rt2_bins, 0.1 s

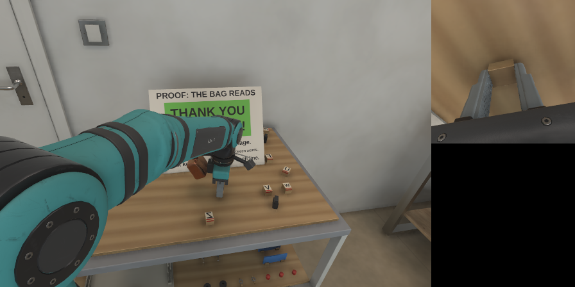R 651 -327 36, 0 0 -100, -98 21 0, 29. Camera 47 -225 631, 82 -11 -56, -9 -99 5

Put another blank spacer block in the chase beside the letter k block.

0 128 128 142 128 128 128 209
